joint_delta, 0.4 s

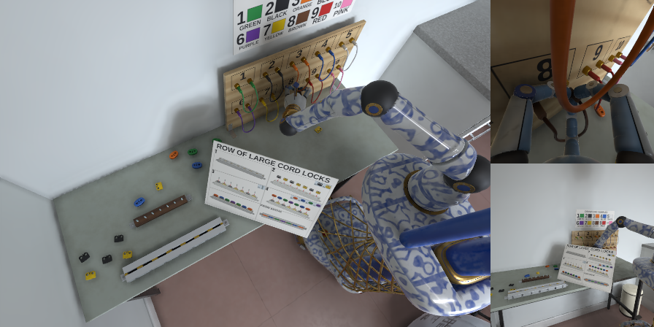R joints -40 67 7 83 -96 75 -104, 628 232 140, 80 -54 -28, -60 -74 -31, 8, tips 0 -11 131, 10 6 132, -12 5 132. Torso joints 587. Base. Camera -8 707 1016, 38 -16 -91, -29 -95 4

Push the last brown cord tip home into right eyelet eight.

R502506498482500495488492t500501500i491497494m510496493 B500500500
